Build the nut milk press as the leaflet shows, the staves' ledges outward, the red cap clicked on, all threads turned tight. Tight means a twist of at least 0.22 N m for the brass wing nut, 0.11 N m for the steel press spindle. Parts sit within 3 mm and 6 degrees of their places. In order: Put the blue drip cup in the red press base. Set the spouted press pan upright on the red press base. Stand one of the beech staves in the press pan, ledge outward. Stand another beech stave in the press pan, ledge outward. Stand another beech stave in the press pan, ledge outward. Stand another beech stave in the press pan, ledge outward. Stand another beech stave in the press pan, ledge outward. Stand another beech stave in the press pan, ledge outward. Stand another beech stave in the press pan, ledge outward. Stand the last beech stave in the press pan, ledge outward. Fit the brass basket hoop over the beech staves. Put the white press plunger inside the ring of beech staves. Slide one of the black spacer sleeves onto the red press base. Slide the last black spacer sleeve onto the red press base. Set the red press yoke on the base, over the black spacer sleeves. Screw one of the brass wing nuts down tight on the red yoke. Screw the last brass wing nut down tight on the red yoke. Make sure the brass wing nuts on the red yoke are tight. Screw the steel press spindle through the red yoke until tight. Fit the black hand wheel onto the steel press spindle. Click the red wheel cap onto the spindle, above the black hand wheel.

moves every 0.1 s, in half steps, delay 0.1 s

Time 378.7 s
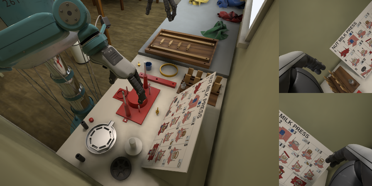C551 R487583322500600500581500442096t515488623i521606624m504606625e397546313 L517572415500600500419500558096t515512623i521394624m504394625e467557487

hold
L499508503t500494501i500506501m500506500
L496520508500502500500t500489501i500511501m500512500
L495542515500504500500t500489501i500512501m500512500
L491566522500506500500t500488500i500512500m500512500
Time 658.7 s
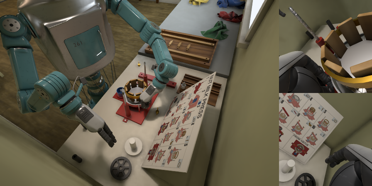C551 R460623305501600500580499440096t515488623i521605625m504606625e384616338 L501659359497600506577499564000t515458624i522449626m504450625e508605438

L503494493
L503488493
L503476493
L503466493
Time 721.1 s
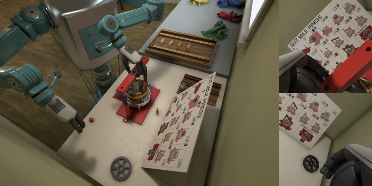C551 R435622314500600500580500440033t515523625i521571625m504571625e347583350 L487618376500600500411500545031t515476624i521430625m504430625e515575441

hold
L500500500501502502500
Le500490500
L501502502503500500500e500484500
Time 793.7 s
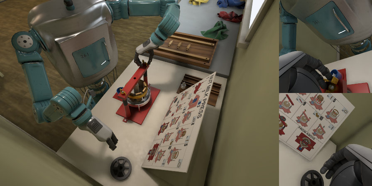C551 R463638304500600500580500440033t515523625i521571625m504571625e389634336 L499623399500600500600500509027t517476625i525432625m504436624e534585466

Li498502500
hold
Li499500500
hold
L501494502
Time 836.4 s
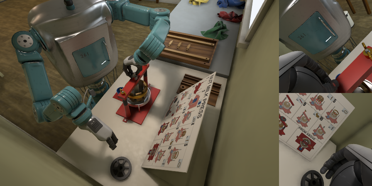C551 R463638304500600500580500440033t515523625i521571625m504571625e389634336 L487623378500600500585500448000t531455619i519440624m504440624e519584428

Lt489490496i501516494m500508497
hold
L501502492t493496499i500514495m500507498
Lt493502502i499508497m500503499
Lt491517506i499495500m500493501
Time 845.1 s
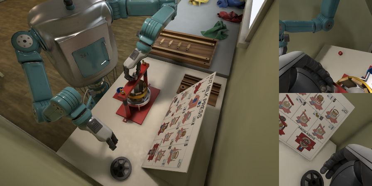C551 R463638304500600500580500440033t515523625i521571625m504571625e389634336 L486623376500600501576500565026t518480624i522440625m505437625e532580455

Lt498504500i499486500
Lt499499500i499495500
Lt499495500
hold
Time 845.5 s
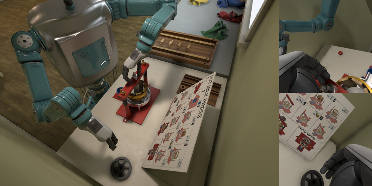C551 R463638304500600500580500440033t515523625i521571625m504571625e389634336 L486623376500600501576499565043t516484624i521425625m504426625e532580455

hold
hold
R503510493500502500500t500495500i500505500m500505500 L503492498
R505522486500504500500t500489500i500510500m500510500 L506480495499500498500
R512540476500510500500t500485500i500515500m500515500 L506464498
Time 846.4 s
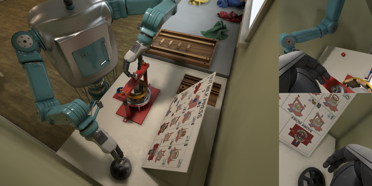C551 R466650296500600500574500433074t515502625i521592626m504592626e390635339 L489613377501600500575499566039t515480624i521426625m504426625e532576457

R521566458497516500500i500508498 L571480567500486500500
R513546471497512500500 L582494576500484500500
R509528481499508498500 L586500581500482500500
R504514492 L587502583501482502500
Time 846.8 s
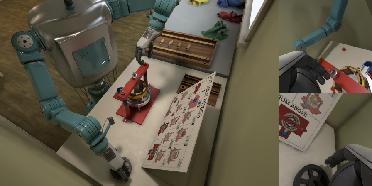C551 R471665287500600500566500424096t515488623i521602625m504606625e394636340 L503608390501600500568500573039t515480624i521426625m504426625e534576474

L586504581500484500500e488510590
L586514578502484499500e484510583
R500500500 L583524578502482499500e481514576
L582534576500482500500e479518567
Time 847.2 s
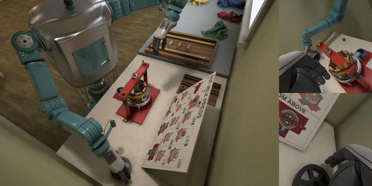C551 R471666286500600500564500424096t515488623i521602625m504606625e395636341 L522609407500600500558500581039t515480624i521426625m504426625e532579494

L579542571500484500500e477518564
L569542564502486499500
L556538553502490499500
L539528536502492499500
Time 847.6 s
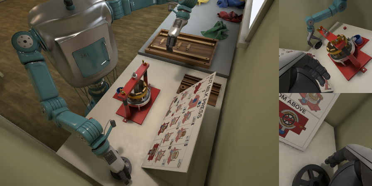C551 R471666287500600500564500424096t515488623i521602625m504606625e395636341 L538618423500600500548500588039t515480624i521426625m504426625e527583507

L525516521
L513508511
hold
hold
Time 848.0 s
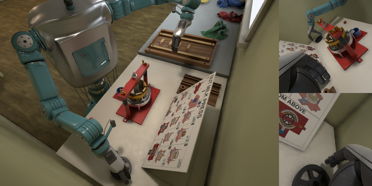C551 R471666286500600500564500423096t515488623i521602625m504606625e395636341 L544622428500600500545500589039t515480624i521426625m504426625e526584511

hold
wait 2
L499498498
hold
hold
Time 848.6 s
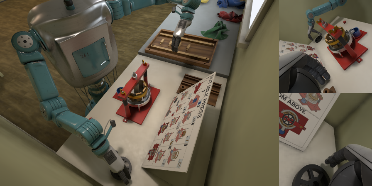C551 R471666286500600500564500424096t515488623i521602625m504606625e395636341 L544622428501600500545500589039t515480624i521426625m504426625e526584511

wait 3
R500506500
R500514500
R500524503
R500528503
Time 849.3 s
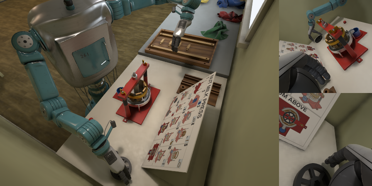C551 R471668287500600500564500423096t515488623i521602625m504606625e395636341 L544622428501600500545500589039t515480624i521426625m504426625e526584510

R500522500
R500514500
hold
hold
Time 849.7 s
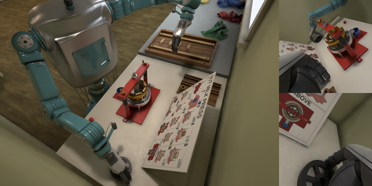C551 R471672287500600500564500424096t515488623i521602625m504606625e394638342 L544622428501600500545500589039t515480624i521426625m504426625e526584510

Rt500507501i500499500m501496500
Rt500509501i500493500m501490500
Rt500508501i500491500m500487501
Rt500507500m500494500
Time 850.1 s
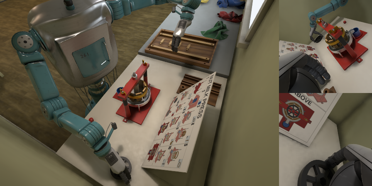C551 R471673287500600500564500424089t515494624i521597626m504600625e394638342 L544622428501600500545500589039t515480624i521426625m504426625e526584510

Rt500501500i500506499m500495500
Rt500509502i500499501m500499500
Rt500514502i500492502m500496501
Rt500520502i500488502m500494501
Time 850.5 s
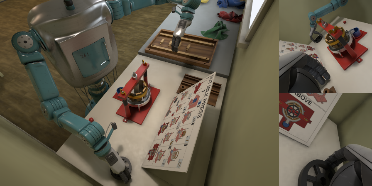C551 R471673287500600500564500424086t515496624i521598626m504597625e394638342 L544622428501600500545500589039t515480624i521426625m504426625e526584510

Rt500517501m500492500
hold
Ri499490501
hold
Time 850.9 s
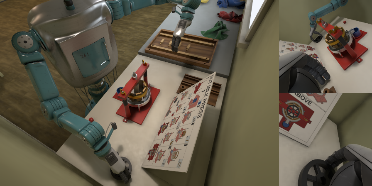C551 R471672287500600500564500424084t515498624i521597626m504597625e394638342 L544622428501600500545500589039t515480624i521426625m504426625e526584510

hold
R500494500
R500486503500498500500
R503466510500492500500
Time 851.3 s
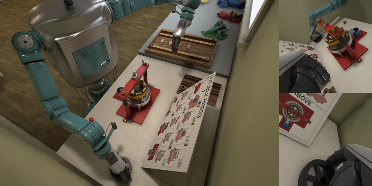C551 R471672287500600500565500424084t515497624i521596626m504597625e394638342 L544622428501600500545500589039t515480624i521426625m504426625e526584510

R505446521500486500500
R506424533500480500500
R507408544500474500500
R509398550500470500500
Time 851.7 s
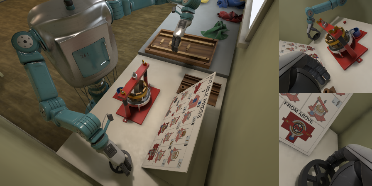C551 R472659292501600500573499432084t515497624i521596626m504597625e394636340 L544622428501600500545500589039t515480624i521426625m504426625e526584510

R509394553501466502500
R510390555501466502500
R510390555500466500500
R511390556500464500500
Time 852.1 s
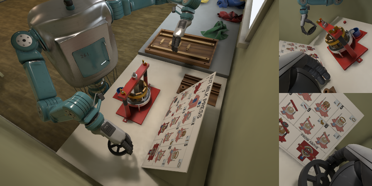C551 R474637304500600500587500451084t515497624i521596626m504597625e397630336 L544622428501600500545500589039t515480624i521426625m504426625e526584510

R509394557501464502500
R511404563501462502500
R513418572502456499500e520442480
R515440585502446499500e501444474
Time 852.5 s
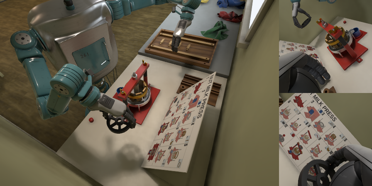C551 R476615317500600499597500477084t515497624i521596626m504597625e404620333 L544622428501600500545499589039t515480624i521426625m504426625e526584510

R516462597500440500500e498450477
R519482608501434502500e505462486
R522496615503428500500e524478505
R522500620503426500500e537486517
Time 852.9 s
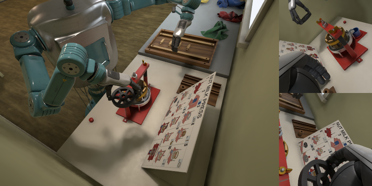C551 R480608338500600499597500523084t515497624i521596626m504597625e405609329 L544622428500600500545499589039t515480624i521426625m504426625e526584510

R522502620503426500500t499517501m501493500e538474515
R520504616500428500500e533460508
R520508609502432499500e534456510
R517512592503442500500e535468517
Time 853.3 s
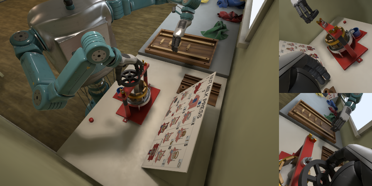C551 R484608363500600499572501570084t514497624i521596626m504597625e413603331 L544622428501600500545499589039t515480624i521426625m504426625e526584510

R513516569503456500500e534488523
R508518546502474499500
R505518524500486500500
R501510509
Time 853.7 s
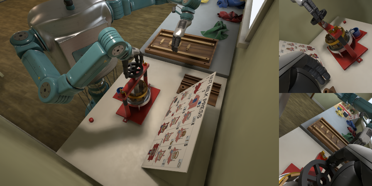C551 R487612376500600500550500587084t514497624i521596626m504597625e419600335 L544622428501600500545499589039t515480624i521426625m504426625e526584510

hold
hold
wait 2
R502502499
R503504498
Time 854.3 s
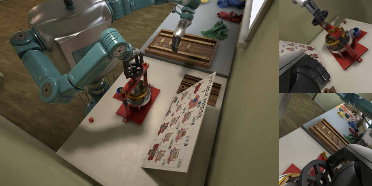C551 R487613377500600500548500588084t514497624i521596626m504597625e420600336 L544622428501600500545500589039t515480624i521426625m504426625e526584510

R502504499
R502504499
R500508500t501517501
R500510500
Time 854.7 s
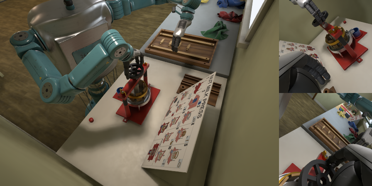C551 R487614376500600500548500588084t514497624i521596626m504597625e420601336 L544622428501600500545500589039t515480624i521426625m504426625e526584510

R500512500
R500512500
R500512500
R500510500
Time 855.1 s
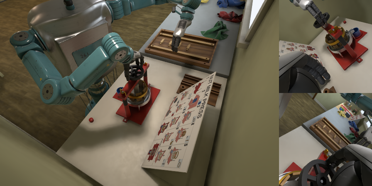C551 R487616376500600500548500588084t515497624i521596626m504597625e419602336 L544622428501600500545500589039t515480624i521426625m504426625e526584510

R500510500
R500510500
R500512500
R500512500
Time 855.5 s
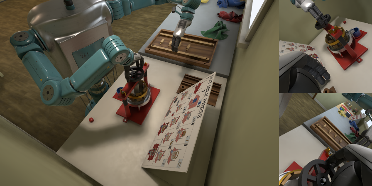C551 R487619376500600500548500588084t515497624i521596626m504597625e419604336 L544622428501600500545500589039t515480624i521426625m504426625e526584510

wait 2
Rt501513501i499493501m500494500
Rt500505501i500497501m500498500
Rt500499500i500501500m500501500
Rt500499500i500501500m500501500
Rt500499500i500501500m500502500
R500502500t500498500i500502500m500502500
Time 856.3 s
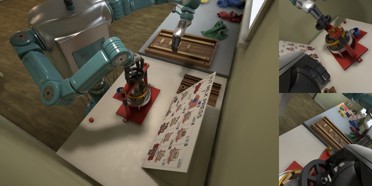C551 R487620376500600500548500588088t515495624i521598626m504598625e418605336 L544622428501600500545500589039t515480624i521426625m504426625e526584510

Rt500495499i500505499m500505500
Rt500493499i500506499m500507500
Rt500495499
hold
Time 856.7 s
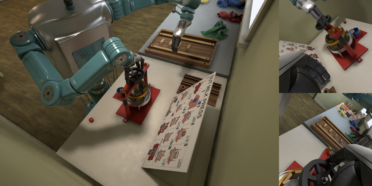C551 R487620376500600500548500588096t515489623i521604625m504604625e418605336 L544622428501600500545500589039t515480624i521426625m504426625e526584510

hold
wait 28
R500496500 L500496500
R498484501e500492510 L498484501e498498501
R498466501e500478520 L498466501e497490500
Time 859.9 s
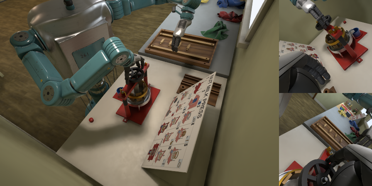C551 R487619376500600500548500588096t515488623i521605624m504606625e418605336 L544621428501600500545499589039t515480624i521426625m504426625e526584510

R498452501e499464523 L498454501499498498500e498482497
R498450501e501460522 L500450500e499484491
R502454499e501462522 L502454499500500500500e499488488
R502464499e500466520 L502464499e499490488
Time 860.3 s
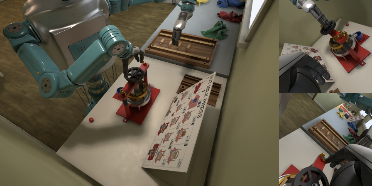C551 R487609377500600500548500588096t515488623i521605624m504606625e419598340 L544611428501600500544500590039t515480624i521426625m504426625e525581510

R502482499e497480517 L502480499501500502500e499500488
Re500496510 L502496499e500512490
hold
hold
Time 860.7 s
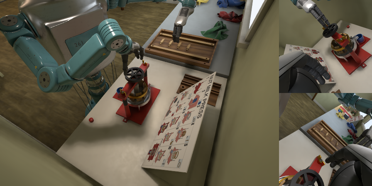C551 R487606376500600500548500588096t515488623i521605624m504606625e418593344 L544608428500600500544500590039t515480624i521426625m504426625e525581507

hold
hold
hold
hold
Le499510498
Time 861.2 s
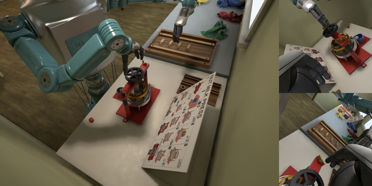C551 R487606376500600500548500588096t515488623i521605624m504606625e419594344 L544607428500600500544500590039t515480624i521426625m504426625e525581507

Le500524490
Le499532486
Le498536484
Le499538478
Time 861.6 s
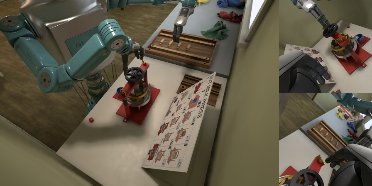C551 R487606376500600500548500588096t515488623i521605624m504606625e419594344 L544607428500600500544500590039t515480624i521426625m504426625e525587504

Le498542474
Le497538475
hold
hold
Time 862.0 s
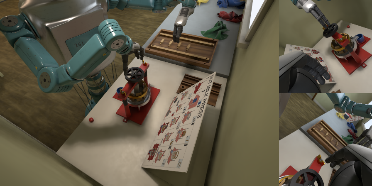C551 R487606376500600500548500588096t515488623i521605624m504606625e419594344 L544607428500600500544500590039t515480624i521426625m504426625e525594500

hold
hold
hold
R497500492500506500500 L488500494i500501500m500501500
R493500480500516500500e478498479 L475500483
